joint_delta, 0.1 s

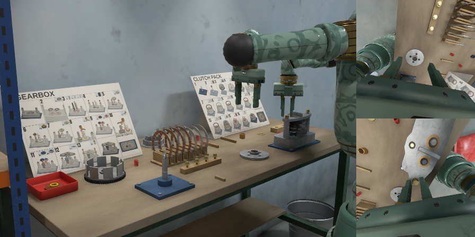R joints 81 11 -90 104 111 -110 3, 370 18 143, -2 0 -100, -82 -57 1, 22. L joints 86 64 -81 127 123 -113 9, 377 267 217, 1 0 -100, 100 -2 1, 67. Torso joints 358. Base. Camera -477 1364 466, 72 -65 -22, -67 -74 0

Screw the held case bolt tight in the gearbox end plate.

R471500528502495461219500
